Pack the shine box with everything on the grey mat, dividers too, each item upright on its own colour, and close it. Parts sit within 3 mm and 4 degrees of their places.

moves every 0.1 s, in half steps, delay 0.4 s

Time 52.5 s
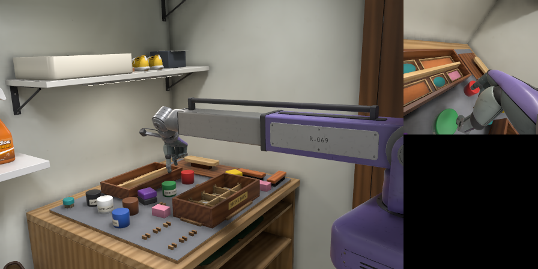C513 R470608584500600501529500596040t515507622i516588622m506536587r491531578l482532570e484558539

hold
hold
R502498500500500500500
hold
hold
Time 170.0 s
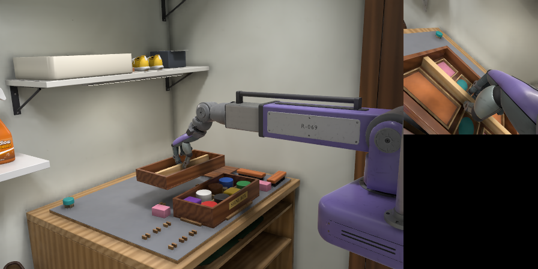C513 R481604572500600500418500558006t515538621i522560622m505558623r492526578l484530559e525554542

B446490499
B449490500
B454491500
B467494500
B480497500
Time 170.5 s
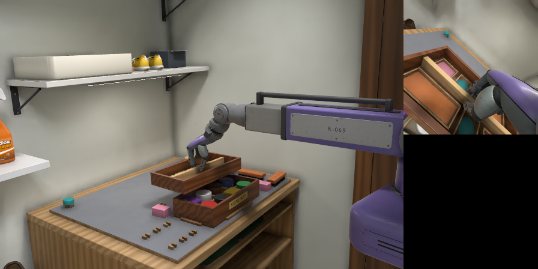C513 R500603558500600500418500558006t515538621i522560622m505558623r492526578l484530559e544553528

hold
hold
hold
hold
hold
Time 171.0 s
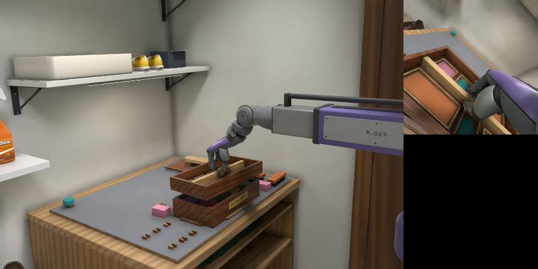C513 R512604548500600500418500558006t515538621i522560622m505558623r492526578l484530559e556554518

R506498498500494502500
R506504498500486504500
R508506498500484504500
R506506498500486502500
R506506498500492502500
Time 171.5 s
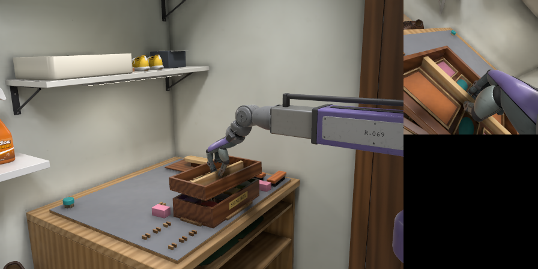C513 R512604548500600500418500557006t515538621i522560622m505558623r492526578l484530559e556554518

R504506500
R504506500
R502506500
R502506498
R502504498
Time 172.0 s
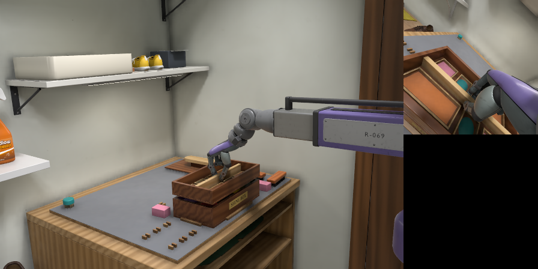C513 R512607548497600500413498548006t515538621i522560622m505558623r492526578l484530559e558557520

hold
R504498500
hold
hold
R502498500t503526487i499487496m500486493r500500501
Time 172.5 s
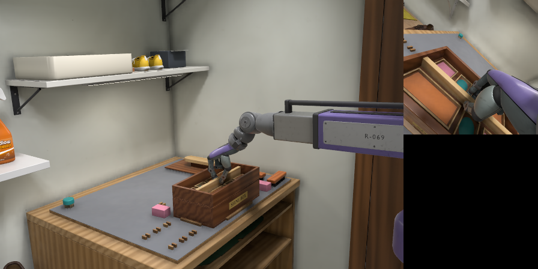C513 R512610548498600500413498548006t515538621i522560622m505558623r492526578l484530559e558559520

Rt501509497i500496499m500495498
Rt500499500i500501500m500501500r500500499
Rr500500499
Ri500501500m500501500
Rt500500499
Rt500498500i500503500m500503500
Rt500492499i500507500m500508499r500502500l499500504
Rt500490500i500509500m501508499r500503500l499501507
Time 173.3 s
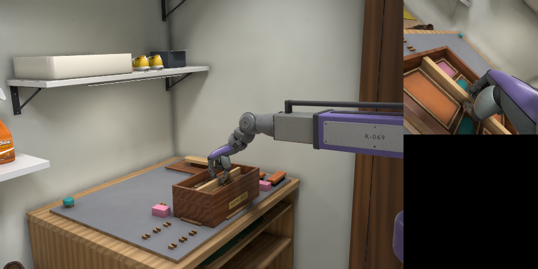C513 R512610548497600500413498549010t515535622i522562622m504560623r492526578l484530559e558559520

Rt500493501i501507501r500504500l499502509
Rm502502500
Ri501500500r500502500l499501505
Rt500501500i500498500l499501503
Ri500497500
hold
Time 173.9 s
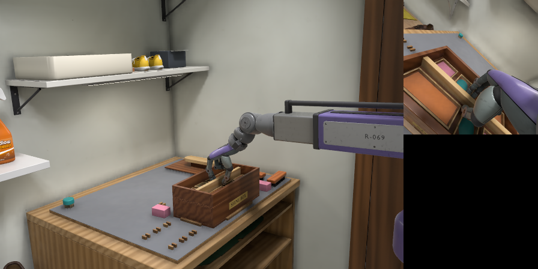C513 R512610548497600500413498549028t515526622i523571623m505568622r492530578l483531566e558559520

Rl500500501
R504488500
R504470500
R502452500
R502442498
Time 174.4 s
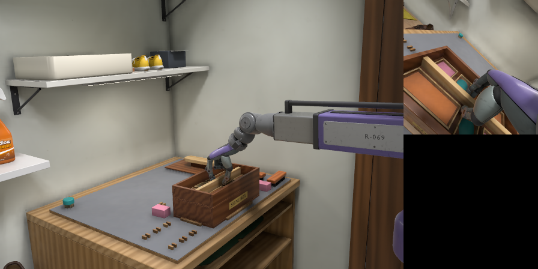C513 R512610548497600500413498549026t515527622i523568623m507568622r492531579l482532570e558559520

R502450500
R502472500
R502492500
hold
hold
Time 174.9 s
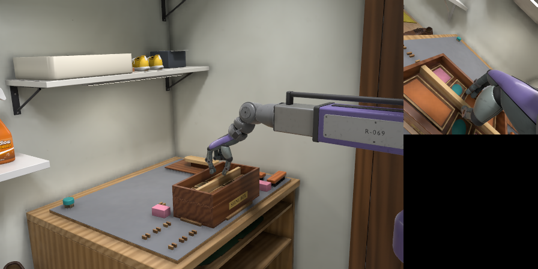C513 R512599547497600500413498549026t515527622i523568623m507568622r492531579l482532570e558550520

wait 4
R502500500
hold
hold
hold
Rt499499500i500502500m500499500
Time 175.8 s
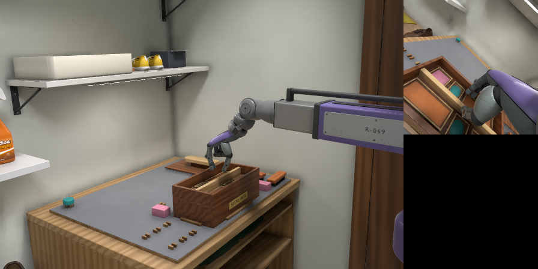C513 R512599547497600500413498549026t515527622i523568623m507568622r492531579l482532570e558550520

Rt499491501i499511500m499492497
Rt500479502i497523499m498483490
Rt500469500i495529496m499473473
Rt501471499i494525495m501477471
Ri495514496m501488481
Ri497506498m501495491
Rm500498494
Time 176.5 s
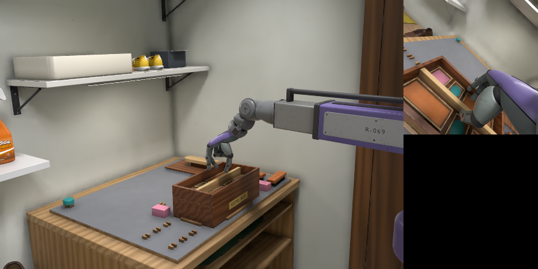C513 R512599547497600500413498549046t515509624i521589623m505551612r492531579l482532570e558550520

Rm500498494
R508496506t500504500i500497501
R521492515t500507500i500494502
R539490530500502500500t499510500i499491503
R558488546500506500500t499510499i499492502
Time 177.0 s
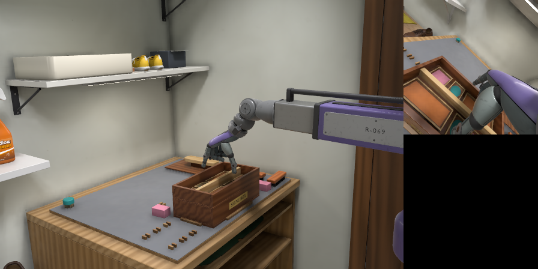C513 R512599547497600500413498549065t515490622i516603618m506537588r492531579l482532570e558550520

R570488557500506498500t500510500i500491502
R579490565500508498500t500504500i500496501
R585496571502508498500t500504500i500497501
R587500570502508498500i500497501
R585508569500510498500
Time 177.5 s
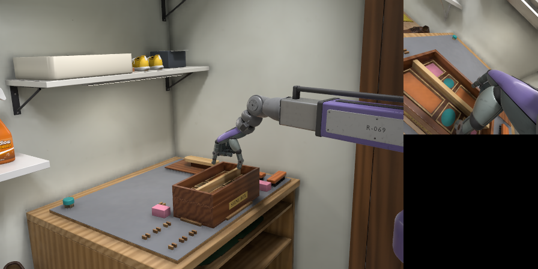C513 R523597556498600500414498551047t515503622i515593621m506536587r492531579l482532570e567548527

R583518569500510498500t500498500i500499500
R577534563500508498500t500508500i500490501m500499498r500500498l500500499
R568554555502508498500t500499500i500499500m501500500r500500499l500500501
R552562542502508498500t500502500i500497500l500500501
R529560523t500498500i499504500m500500501
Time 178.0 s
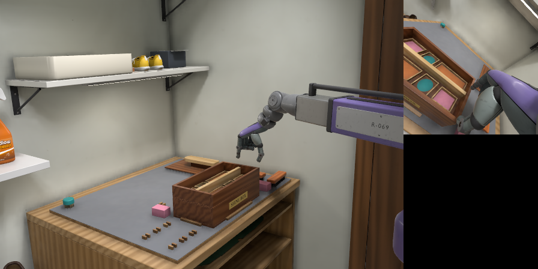C513 R544598574499600500418499557041t515506622i515588622m506536587r492531579l482532570e583549540

R512542507
R504520500
R502504498500502500500i500501500
hold
R502498500500500500500
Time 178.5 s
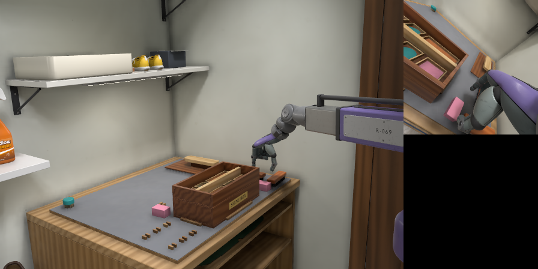C513 R555612583500600500421500561038t515508622i515587623m506536587r492531578l482532571e591561547

hold
hold
hold
hold
R500518498
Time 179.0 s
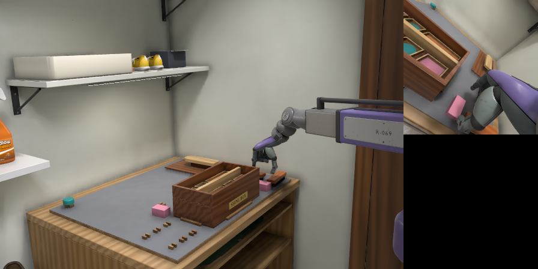C513 R555613583500600500421500562039t515508622i515587622m506536587r492531578l482532571e591561547

R500538498
R500552500
R502552500
R502542500
R502528498
R502514498
hold
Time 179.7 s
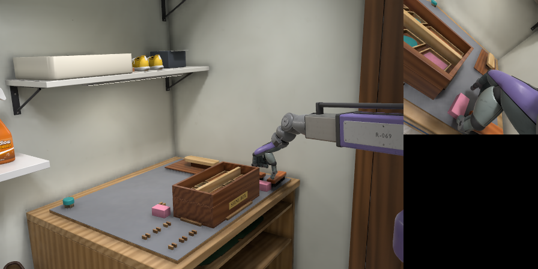C513 R555621583500600500421500562039t515508622i515587622m506536587r492531578l482532571e591569547

hold
hold
Rt500503500i500497501
R500498500t500506500i500493501
Rt500510500i500490501
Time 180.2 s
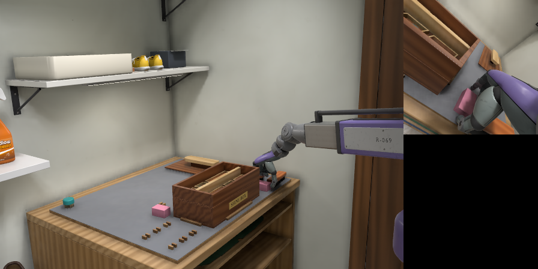C513 R555627583500600500421500562039t515508622i515587622m506536587r492531578l482532571e591573547

Rt500509500i500489500
Rt500504500i500492500
Rt500497500i500501500r500500499l501500500
Rt501503499i501498500m500499497r500499496l501500497
Rt501508498i501493500m500498496l502499496
R502488500t501507499m500498496r500499496
R502470500t500511498i500488499m500498496r500499496l502499496
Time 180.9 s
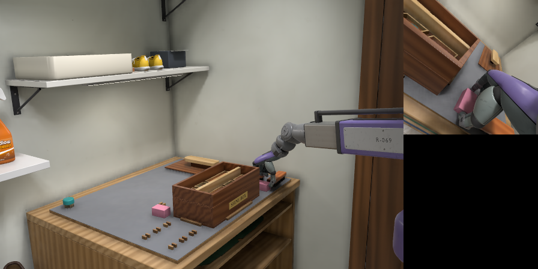C513 R555627583500600500421500562028t515514623i515578623m506536587r492531578l482532571e591573547

R502446500500502500500m500498496r500499496l501499496
R502424498500506500500m500499496r500499496
R500418496500516500500m500499496r500499496l501500496
R498424494500528500500m501499496r500499496
R494438492500536500500m501499496r500499496l501500497
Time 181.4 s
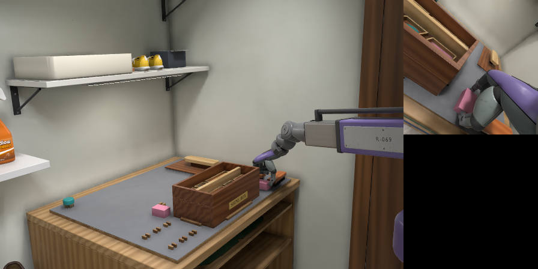C513 R555623583500600500421500562025t515515622i515577623m506534582r492530574l483531565e591568547

R490446490500538500500m500499496r500499496l500500498
R487452487500540500500
R487456485500540500500m500500497r500500496l500501498
R485458483500540500500
R483460483500540500500
